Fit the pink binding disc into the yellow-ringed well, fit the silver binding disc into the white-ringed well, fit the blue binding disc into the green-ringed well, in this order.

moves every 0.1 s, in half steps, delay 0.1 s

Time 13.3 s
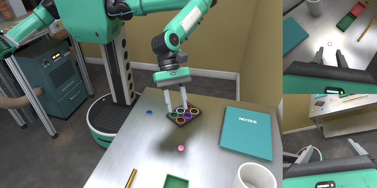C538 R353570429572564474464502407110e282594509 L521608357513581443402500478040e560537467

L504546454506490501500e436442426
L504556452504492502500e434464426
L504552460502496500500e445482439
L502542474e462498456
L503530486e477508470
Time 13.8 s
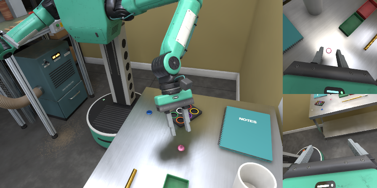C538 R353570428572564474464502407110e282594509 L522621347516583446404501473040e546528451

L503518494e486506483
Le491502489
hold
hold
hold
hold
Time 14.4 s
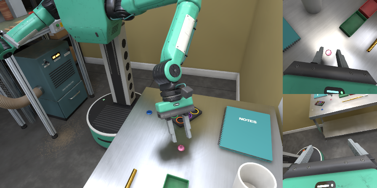C538 R353570429572564474464502407110e282594509 L522624345515582446404501473040e544529449

hold
L500494504
L500492504
L500494504
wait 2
L500514500
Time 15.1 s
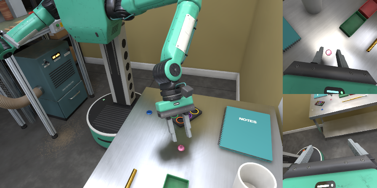C538 R353570429572564474464502407110e282594509 L522624346515582446404500473040e545529450

L502530498
L502534498
L500528500
L500516502
L500506502
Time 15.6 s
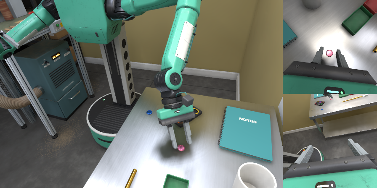C538 R353570428572564474464502407110e282594509 L523632345516582446404501473040e542532446

L500502504
hold
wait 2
L500498502
hold
L498498502
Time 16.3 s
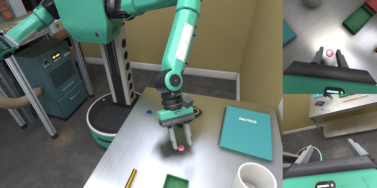C538 R353570429572564474464502407110e282594509 L523632345516582446404501473040e542532446

hold
hold
hold
L500500504
hold
L500500502
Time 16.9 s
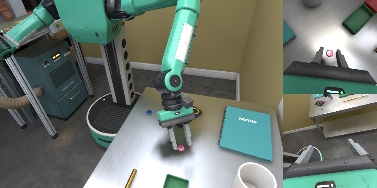C538 R353570429572564474464502407110e282594509 L523633345516582446404501473040e542532446

hold
hold
hold
L498498504
L500500504
hold
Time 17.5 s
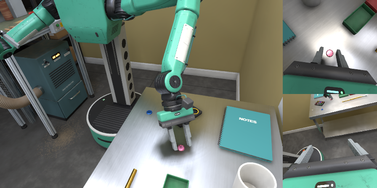C538 R353570429572564474464502407110e282594509 L523634345516582446404501473040e542532446

L500498502
hold
hold
L498498504
L500500504
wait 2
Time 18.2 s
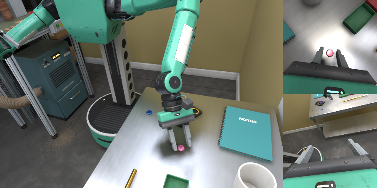C538 R353570429572564474464502407110e282594509 L523634345516582446404501473040e542533445

L498496502
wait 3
L500496502500500502497
L500494502500500502492
hold
hold
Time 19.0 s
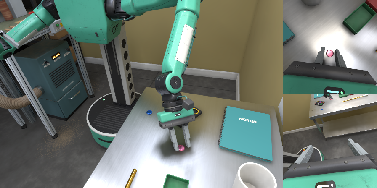C538 R353570429572564474464502407110e282594509 L523634345515583446404500473032e542533446

L498498504500500498468
hold
hold
hold
hold
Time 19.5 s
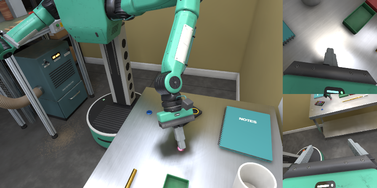C538 R353570429572564474464502407110e282594509 L523634345515583446404501473000e542533445

hold
L500480504498500500540
L500464504
L499458506500498500500
L501460506
L499476506
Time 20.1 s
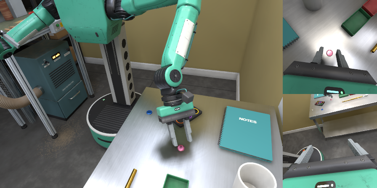C538 R353570429572564474464502407110e282594509 L523626345516582446404500473040e544530449

L499494508
hold
hold
hold
L498512500
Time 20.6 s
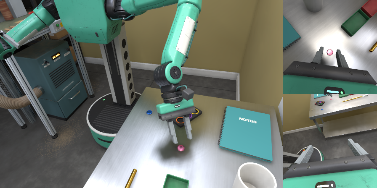C538 R353570429572564474464502407110e282594509 L523626346516582446404500473040e545530449

L498528496
L498534496
L496528496
L498518500
L498508504
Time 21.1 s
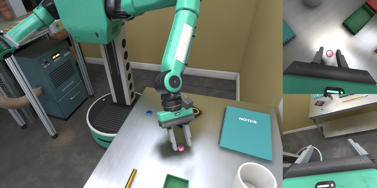C538 R353570428572564474464502407110e282594509 L523634345516582446404501472040e541532445

hold
hold
L500496502
hold
L500496502500500500497
hold
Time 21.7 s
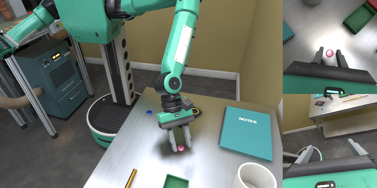C538 R353570429572564474464502407110e282594509 L523634345516583446404500473037e541533445

hold
L498496504500500500495
hold
L500496502
L500496502500500500468
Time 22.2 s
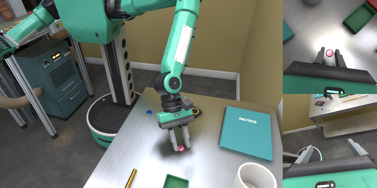C538 R353570429572564474464502407110e282594509 L523634344516583446404500473025e541533445

hold
hold
hold
hold
hold
L500482504498500500540
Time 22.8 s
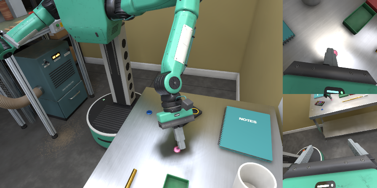C538 R353570429572564474464502407110e282594509 L523634345516583446404500473000e541533445

L500464504
L499456506500500500500
L499458506
L499474508
L501492508
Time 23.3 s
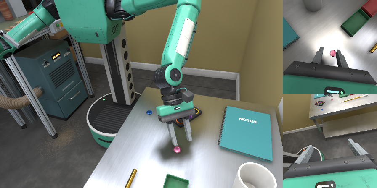C538 R353570429572564474464502407110e282594509 L523626345516582445404500473040e544530449

hold
hold
hold
L490514497
L483532492
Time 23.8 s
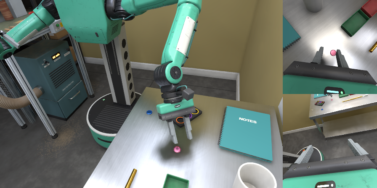C538 R353570429572564474464502407110e282594509 L523626346516582446404500472040e543530448

L481536490
L485528491
L492518497
L496508502
hold
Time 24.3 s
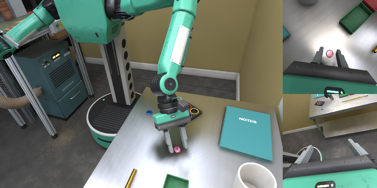C538 R353570428572564474464502407110e282594509 L520635343516583446404500472040e538532443

hold
hold
L500496504500500500497
hold
L500498502500500500494
hold
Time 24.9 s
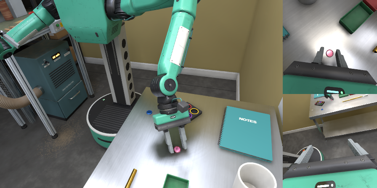C538 R353570429572564474464502407110e282594509 L520635343516583446404500473032e538532443

hold
hold
L500496504500500500468
hold
hold
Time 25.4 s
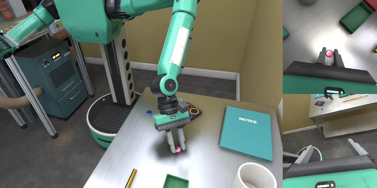C538 R353570429572564474464502407110e282594509 L519635343515583446404500473024e539532443

hold
L498496502
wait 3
L501484506
L505470512
L513458529498496500500
L524454546498494500500
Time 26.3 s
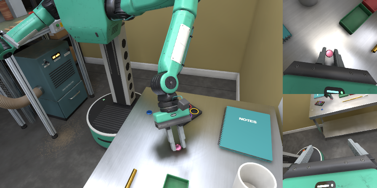C538 R353570428572564474464503407110e282594509 L520631345516583446404500472024e543531447

L534460563500492500500
L538468570500488500500
L533480561500490500500
L524490546500492498500e540540546
L520494540500492498500e534548541
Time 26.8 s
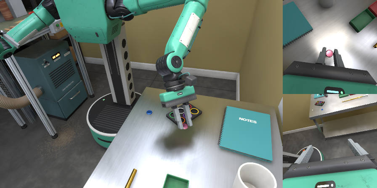C538 R353570429572564474464502407110e282594509 L529623361520582447407500464024e559538465

L521492538500492498500e529538539
R500498504 L520494542500494500500e515502530
L524496546500494500500e500444520
L528496551500492500500
L527502555502492500500
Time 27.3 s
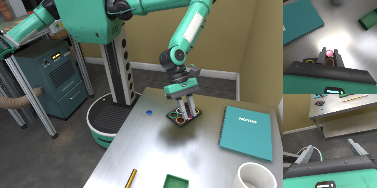C538 R353570429572564474464502407110e282594509 L535622371523582448409500459024e562533473

L529510557502492500500
L529512557
L522512544500496500500
L514512527
L505506512
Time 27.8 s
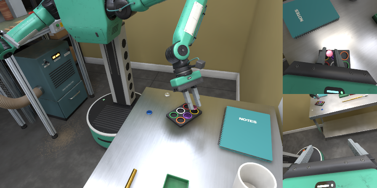C538 R353570429572564474464502407110e282594509 L541625384526582449411500454024e561523478

hold
hold
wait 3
L498498502
hold
hold
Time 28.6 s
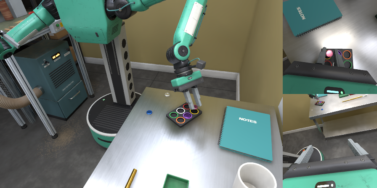C538 R353570429572564474464502407110e282594509 L542626384526582450411500454024e561523478

L501514508
L503530514
L503528510
L502518504
hold
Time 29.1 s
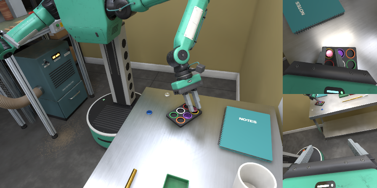C538 R353570429572564474464502407110e282594509 L542632386526582450411500454024e562527478

hold
hold
hold
L498498502500500500510
L498498502500500500507
hold
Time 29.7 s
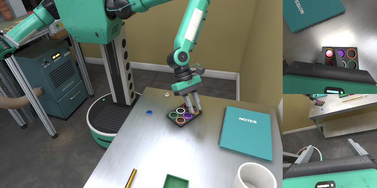C538 R353570429572564474464502407110e282594509 L542633386526582450411500454033e562528478

L500498504
hold
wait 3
L493484509
L486468521500502500509
L474462538
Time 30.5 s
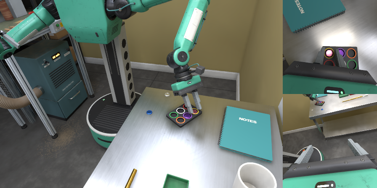C538 R353570428572564474464503407110e282594509 L541631387526583450411500454034e562524479

L461466553502502500500
L452474564504504500500e489460515
L449486572504504502500e491466515
L447496574504504502500e497480514
L445504573504504502500e499494508
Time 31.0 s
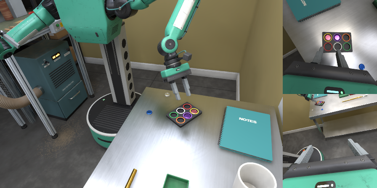C538 R353570429572564474464503407110e282594509 L530624403523584451410500457040e560514484

L452510564504504500500
L459516554
L470520539
L482518526500502502500
L491510515
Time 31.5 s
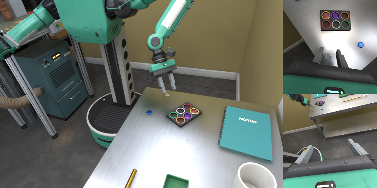C538 R353570429572564474464502407110e282594509 L519629417522585452409500459040e561518484

L495502506500500500500
hold
L500498502
hold
hold
L501516506
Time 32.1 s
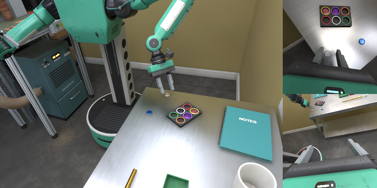C538 R353570429572564474464502407110e282594509 L518630418521585452409500460040e561518484

L503532508
L503528506
L502512502
L500504504
hold
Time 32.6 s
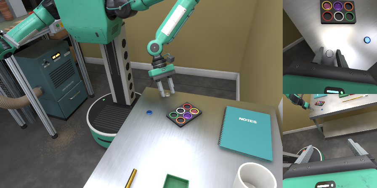C538 R353570429572564474464502407110e282594509 L519635419521585452409500460040e563523482

hold
hold
L498496504500500500497
L498494504502500500492
hold
hold
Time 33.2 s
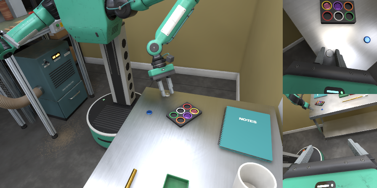C538 R353570429572564474464502407110e282594509 L519635419522585452409501460032e563523483

hold
L500496502498500500468
hold
hold
hold
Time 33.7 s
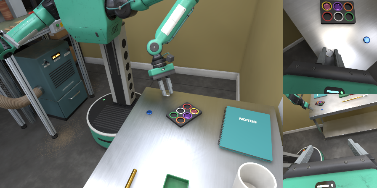C538 R353570429572564474464502407110e282594509 L519634419522585452409500460024e563523483

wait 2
L502484498
L505470488
L511462467e488472501
L517462441
L525472422
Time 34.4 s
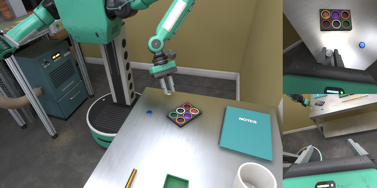C538 R353570429572564474464502407110e282594509 L522627409522585452409500460024e561518483

L530484410500502500500
L530500416e505534472
L524508430e507542472
L517514449
L509514469
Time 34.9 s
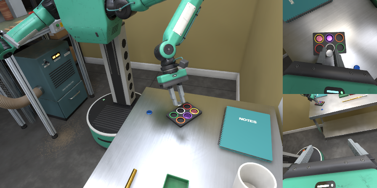C538 R353570429572564474464502407110e282594509 L528628390521585452408500460024e562526477

L505508488
L500500498
hold
hold
L500506504
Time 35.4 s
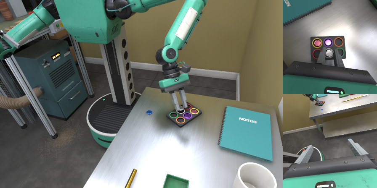C538 R353570429572564474464502407110e282594509 L529630388521585452408501460024e562529477

L500512504
L500512502
L500506502
L500502504
L500498504
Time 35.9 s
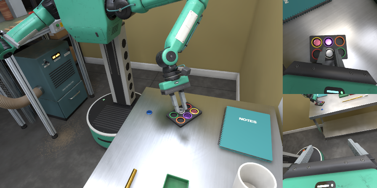C538 R353570429572564474464502407110e282594509 L529633388521585452408500460024e563532476

hold
hold
L500498502500500500510
L500498502500500500507
hold
hold
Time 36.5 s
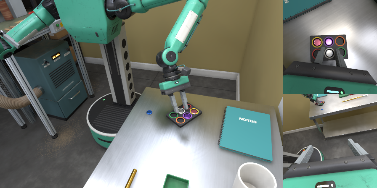C538 R353570429572564474464502407110e282594509 L529633388521585452408500460031e563532476

hold
hold
L490482503500502500500
L478466504500504500509
L455460506498510500500
L431464508498516500500e499506494
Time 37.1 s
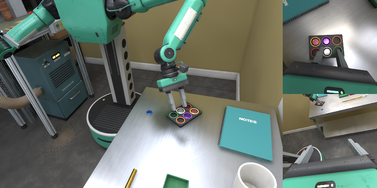C538 R353570429572564474464502407110e282594509 L524627389519585451407500464040e562529477

L415476508498520500500e501532486
L407492508498522500500e510570483
L413506506498520500500e515612485
L427514507500514500500e517654493
L449518505500508500500e510662505
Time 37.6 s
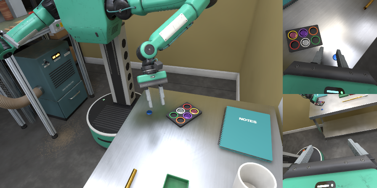C538 R353570429572564474464502407110e282594509 L500627390510585448402500481040e565551474

L471518505498504500500e499634510
L486510503e495576506
Le498534504
hold
hold
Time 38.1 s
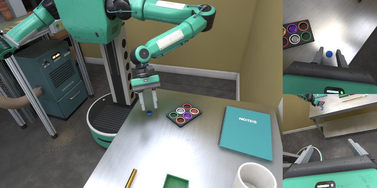C538 R353570429572564474464502407110e282594509 L497630390510584447402500482040e565569475

hold
L500498504
L500508504
L497524506
L497528506
L500518504
L500508504
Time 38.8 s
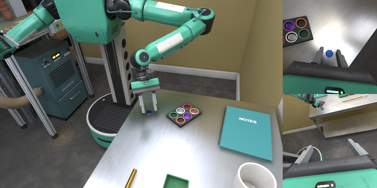C538 R353570429572564474464502407110e282594509 L497635391510584447402500482040e564573476

hold
hold
hold
L500496502500500500497
L500496504500500500492
L500496504
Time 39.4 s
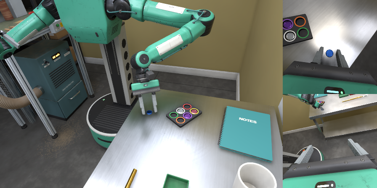C538 R353570429572564474464502407110e282594509 L496635391510584447402500482032e564574476

hold
L500496502500500500468
hold
hold
hold
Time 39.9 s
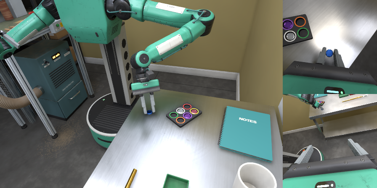C538 R353570429572564474464502407110e282594509 L496635391510584447402500482024e564574476

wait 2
L504486502
L510472501500498500500
L526462496500494500500
L545460488500490500500e501370486
L562470482500486500500e491356485
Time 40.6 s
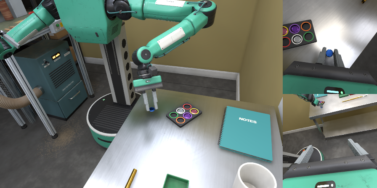C538 R353570429572564474464502407110e282594509 L502629389512584448402500478024e565555474

L574480479500484500500e490390497
L574496481500486500500
L564506484500488500500
L545516488
L527516494
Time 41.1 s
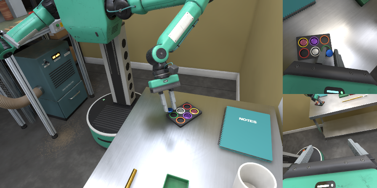C538 R353570429572564474464502407110e282594509 L519628383517584449406500467024e563538474

L510510499
L502500502500498500500
hold
hold
L500504502
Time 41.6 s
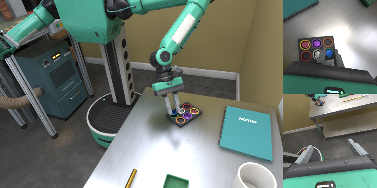C538 R353570429572564474464502407110e282594509 L521630383518585450406500466024e563538474

L500510502
L500510502
L500506502
hold
hold
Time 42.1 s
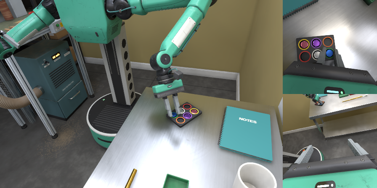C538 R353570429572564474464502407110e282594509 L521633383518585450406500466024e564542474

hold
L500496504498500500510
L500496504498500500507
hold
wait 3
L500482504
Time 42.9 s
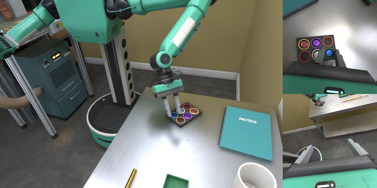C538 R353570429572564474464502407110e282594509 L521633383518584449406500466031e564541474

L497462508500500500519
L494444518
L491436529500500500540
L486430541500500500530
L483432551e479420528
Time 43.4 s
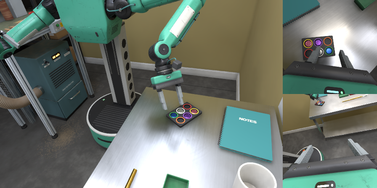C538 R353570429572564474464502407110e282594509 L519618388518584449406500467080e561524478

L483440553
L486452549
L489466537
L492476525
L495488514
